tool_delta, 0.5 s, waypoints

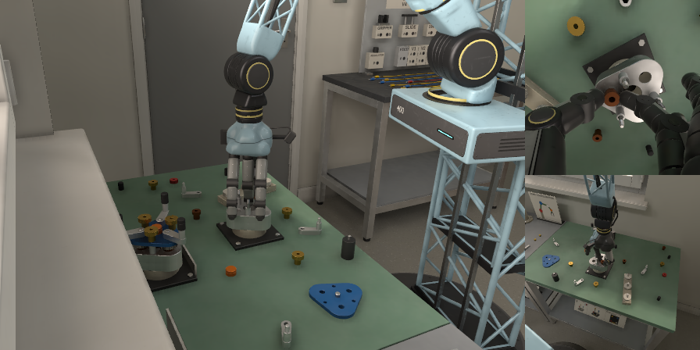R -17 473 989, 3 100 -2, -8 -2 -100, 17, tips 0 -22 175, 30 95 176, 0 18 178, -30 94 176. Base. Camera 562, 1 40 92, 100 -2 0

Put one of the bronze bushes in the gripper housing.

R500500500500500500509t500495500i500504498m500504500r500504498 B500500500
